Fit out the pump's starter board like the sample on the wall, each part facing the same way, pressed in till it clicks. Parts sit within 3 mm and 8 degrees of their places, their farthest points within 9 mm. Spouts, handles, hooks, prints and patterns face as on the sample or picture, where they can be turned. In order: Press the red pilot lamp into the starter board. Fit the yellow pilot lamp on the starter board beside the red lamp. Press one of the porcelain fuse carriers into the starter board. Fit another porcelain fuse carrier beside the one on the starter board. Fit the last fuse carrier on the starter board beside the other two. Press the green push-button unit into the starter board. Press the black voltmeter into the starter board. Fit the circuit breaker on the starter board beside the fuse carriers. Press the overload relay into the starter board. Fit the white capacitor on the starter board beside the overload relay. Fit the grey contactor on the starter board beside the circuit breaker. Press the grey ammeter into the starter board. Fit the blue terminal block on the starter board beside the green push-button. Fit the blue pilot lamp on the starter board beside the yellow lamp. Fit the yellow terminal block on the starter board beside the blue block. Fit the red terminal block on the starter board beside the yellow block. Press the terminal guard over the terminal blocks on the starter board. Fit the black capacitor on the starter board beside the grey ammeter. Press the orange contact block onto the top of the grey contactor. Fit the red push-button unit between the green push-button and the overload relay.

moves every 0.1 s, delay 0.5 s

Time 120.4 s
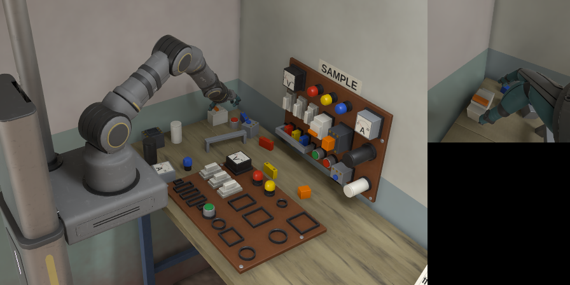C534 R508755675475587543587500549076t513496604i517583606m504586605e474665585

Rm500495500
R500501500t500512500i500496501m500497500
Rt500524498i500487503m500494500
Rt501533495i499481503m500491500
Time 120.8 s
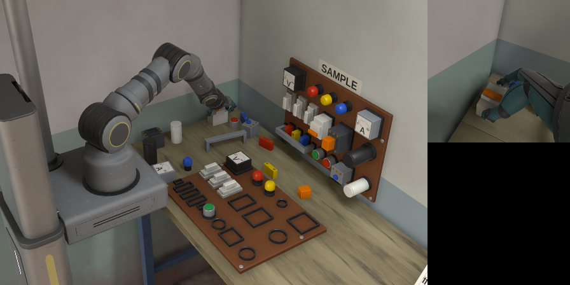C534 R505764679475587543587500549063t513503604i518579607m504579605e473672589

Rt501529495m500488499
Rt501529494i499485501m500486498
hold
Rt500529494i500487501m500486499
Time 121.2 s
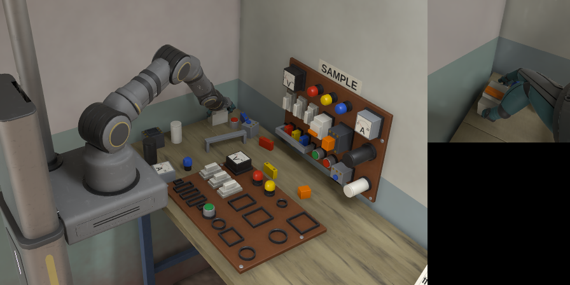C534 R505765680475587544587500549064t513504604i518586605m504576605e473674590

R501497499i500488501
R501492499
R502483497
R502472495
